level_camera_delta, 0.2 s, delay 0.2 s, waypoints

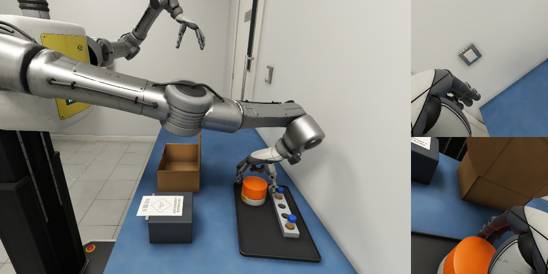R 183 419 586, 0 100 0, -85 0 52, 94, tips 10 -4 134, 26 106 135, 6 107 135, -11 43 71. L -79 16 1172, 0 100 0, -100 0 -3, 104, tips 9 10 133, 25 -112 135, 6 -113 135, -11 -113 131. Base. Camera 480, 2 40 92, 100 -4 0

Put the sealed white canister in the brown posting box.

R500500500499500500491t501506500i500493500m500494500r500500500 L500500500500500500500 B500501500
